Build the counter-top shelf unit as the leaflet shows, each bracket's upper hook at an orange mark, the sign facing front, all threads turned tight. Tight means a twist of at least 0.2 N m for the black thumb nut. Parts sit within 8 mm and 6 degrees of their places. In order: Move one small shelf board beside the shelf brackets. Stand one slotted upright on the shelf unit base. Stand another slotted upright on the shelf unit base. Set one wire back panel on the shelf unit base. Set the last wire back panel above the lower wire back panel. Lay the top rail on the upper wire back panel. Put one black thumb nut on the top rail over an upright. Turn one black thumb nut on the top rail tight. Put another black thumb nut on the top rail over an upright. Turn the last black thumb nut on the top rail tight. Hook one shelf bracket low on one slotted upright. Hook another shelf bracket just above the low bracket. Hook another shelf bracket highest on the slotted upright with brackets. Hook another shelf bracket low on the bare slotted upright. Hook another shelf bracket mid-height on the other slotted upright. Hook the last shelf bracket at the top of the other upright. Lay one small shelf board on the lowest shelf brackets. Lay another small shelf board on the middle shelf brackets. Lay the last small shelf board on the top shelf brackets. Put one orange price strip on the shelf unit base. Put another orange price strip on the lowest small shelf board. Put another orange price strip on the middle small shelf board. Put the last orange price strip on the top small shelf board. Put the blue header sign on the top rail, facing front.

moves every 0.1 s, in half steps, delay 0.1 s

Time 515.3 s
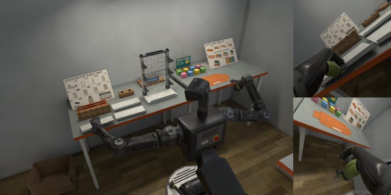C532 R679725616501600509510491599042t515518624i524575625m506575625r490540566l479539559e697733538 L387747557484589542530545416000t516460623i521445625m504447625r488447621l473450610e445710456

L503464501i499514494r500501500
L509460504
L522456511
L548454524503500501500
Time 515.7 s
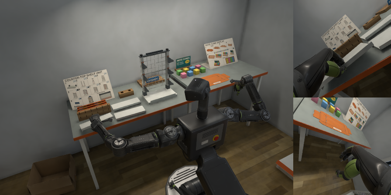C532 R679725616501600509510491599042t515518624i524575625m506575625r490540566l479539559e697733538 L389739558484589542530545416000t516460623i519445625m504447625r488447621l473450610e446709455

L575456536
L590458544
L594462546503502501500
L595468548
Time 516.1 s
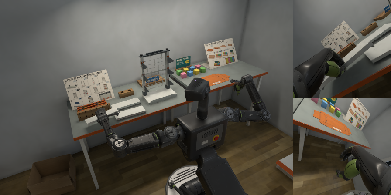C532 R679725616501600509510491599042t515518624i524575625m506575625r490540566l479539559e697733538 L404731565484589543530546416000t516460623i519445625m504447625r488447621l473450610e446709454

L595472548
L597474547502500499500e498478522
L597474547t500482492r500502499
L598476544503500501500
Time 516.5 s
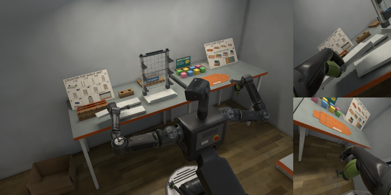C532 R679726616501600509510491599042t515518624i524575625m506575625r490540566l479539559e697733538 L427725576484588544530547417000t516460623i519445625m504447625r488447621l473450610e445704459

L599484543
L599488539
L602488535504502500500
L603490530
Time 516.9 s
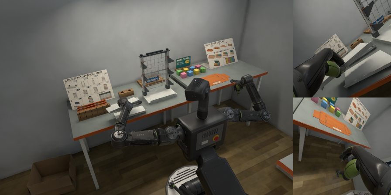C532 R679726616501600509510491599042t515518624i524575625m506575625r490540566l479539559e697733538 L446723583483588545530548417000t516460623i519445625m504447625r488447621l473450610e444700468

L606492526e502466558
L605492524e506460565
L605492524503500501500e510462572
L606492526e516464583
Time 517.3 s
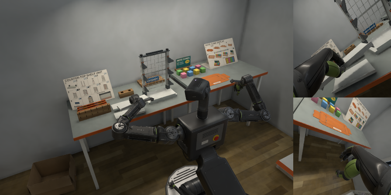C532 R679726616501600509510491599042t515518624i524575625m506575625r490540566l479539559e697733538 L472721590483587547529550418000t516460623i519445625m504448625r488447621l473450610e445692482

L605490529e524460589
L601488533503500501500t499482493i501515494r500501500e534458595
L598486537e543460598
L597486542503500501500e553464599
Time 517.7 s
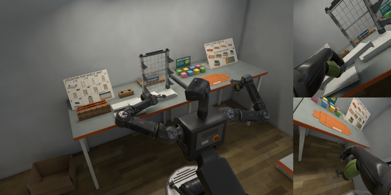C532 R679726616501600509511491599042t515518624i524575625m506575625r490540566l479539559e697733538 L495719597483586548529551419000t516460623i522445625m504447625r488447622l473450610e452683502

L595484548i498512495r500503499e560468597
L591482553503500501500e567472591
L586480560e570478585
L578482567504502503500e575484577
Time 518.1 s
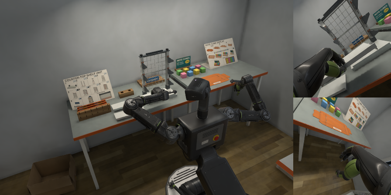C532 R679726616501600509510491599042t515518624i524575625m506575625r490540566l479539559e697733538 L515716609483586548529551419000t516460624i521445625m504447625r487447622l473450610e466677522

L573480574505502502500i500513494e575490570
L555478584e571498561
L533478592e561506553
L500480596503500501500e546514541
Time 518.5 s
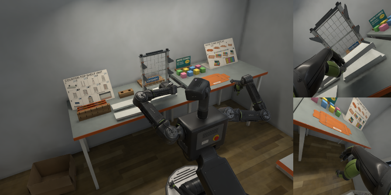C532 R679726616501600509511491599042t515518624i524575625m506575625r490540566l479539559e697733538 L528712627483585550528553420000t516460624i522446625m504447625r487447622l473450610e481677536

L476484593505500502500i498512495r501504498e534518532
L469488576e524518523
L475490555e519514517
L485490527
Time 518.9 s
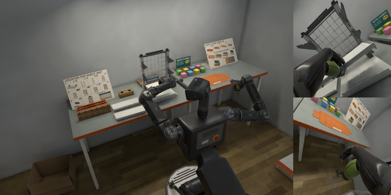C532 R679726616501600509510491599042t515518624i524575625m506575625r490540566l479539559e697733538 L525711643482585550528553420000t516460624i522445625m504447625r488447622l473450610e487680542

hold
hold
hold
L499496498
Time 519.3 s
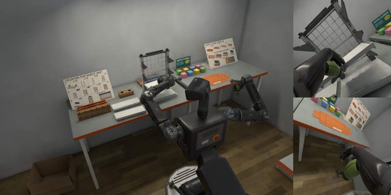C532 R679726616501600509510491599042t515518624i524575625m506575625r490540566l479539559e697733538 L524710645482584551528554421000t516460624i522445625m504447625r488447622l473450610e487681542

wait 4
L498496497
L497496495
hold
L498494497
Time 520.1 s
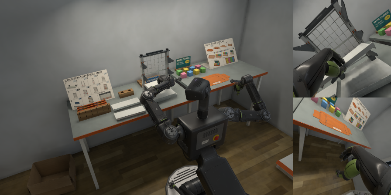C532 R679726616501600509510491599042t515518624i524575625m506575625r490540566l479539559e697733538 L523710645482584551528554421000t516460624i522445625m504447625r488447622l473450610e487681542

hold
hold
E498500
E482505
E453514
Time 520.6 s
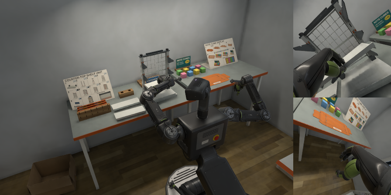C532 R679726616501600509510491599042t515518624i524575625m506575625r490540566l479539559e697733538 L523710645482584551528554421000t516460624i522445625m504447625r488447622l473450610e487680542

E418525
E389533
E374538
E376537
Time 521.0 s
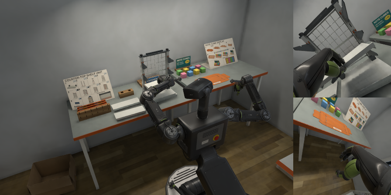C532 R679726616501600509510491599042t515518624i524575625m506575625r490540566l479539559e697733538 L523710645482584551528554421000t516460624i522445625m504447625r488447622l473450610e487680542

E395532
E428522
hold
hold
